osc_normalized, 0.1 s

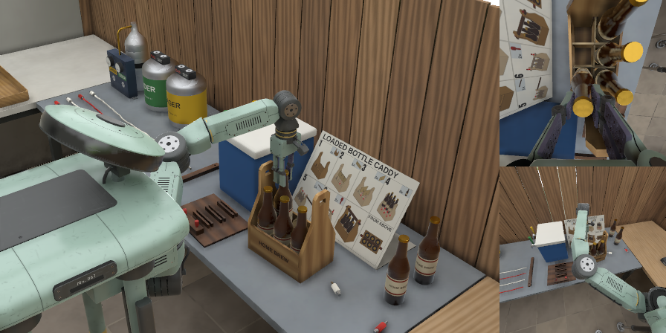R 779 170 248, 0 0 -100, -100 -8 0, 28. Base. Camera -289 -997 1261, 53 66 -53, 78 -62 0

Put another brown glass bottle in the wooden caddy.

[0.002, 0.001, -0.040, 0.000, 0.000, 0.000, 0.98, 0.000, 0.000, 0.000]
